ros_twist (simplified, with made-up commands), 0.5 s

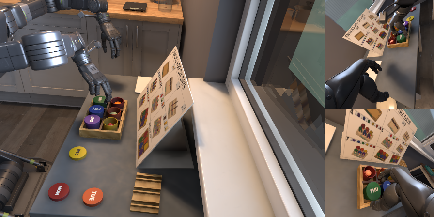R 470 26 77, 1 -1 -100, 79 -62 1, 70, tips 15 4 125, 24 89 126, 6 89 125, -10 41 60, -22 40 55. L 480 313 143, 0 0 -100, -64 77 -1, 64, tips 15 -7 124, 24 -86 125, 6 -86 125, -10 -40 66, -21 -39 59. Base. Camera 631 -865 641, 9 82 -56, 100 -5 8

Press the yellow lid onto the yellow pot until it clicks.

right_twist: {linear: {x: -0.028, y: -0.193, z: 0.011}, angular: {x: 0.01, y: -0.01, z: -0.39}}
right_gripper: {position: 0.071}
right_thumb: {thumb_x: 0.000, thumb_y: 0.000, thumb_z: 0.000}
right_index: {index_x: 0.000, index_y: 0.000, index_z: 0.000}
right_middle: {middle_x: 0.000, middle_y: 0.000, middle_z: 0.000}
right_ring: {ring_x: 0.000, ring_y: 0.002, ring_z: 0.009}
right_little: {little_x: 0.001, little_y: -0.003, little_z: 0.007}
left_twist: {linear: {x: 0.001, y: -0.001, z: 0.000}, angular: {x: 0.00, y: 0.00, z: 0.00}}
left_gripper: {position: 0.064}
left_thumb: {thumb_x: 0.000, thumb_y: 0.000, thumb_z: 0.000}
left_index: {index_x: 0.000, index_y: 0.000, index_z: 0.000}
left_middle: {middle_x: 0.000, middle_y: 0.000, middle_z: 0.000}
left_ring: {ring_x: 0.000, ring_y: 0.000, ring_z: 0.000}
left_little: {little_x: 0.000, little_y: 0.000, little_z: 0.000}
cmd_vel: {linear: {x: 0.000, y: 0.000}, angular: {z: 0.000}}
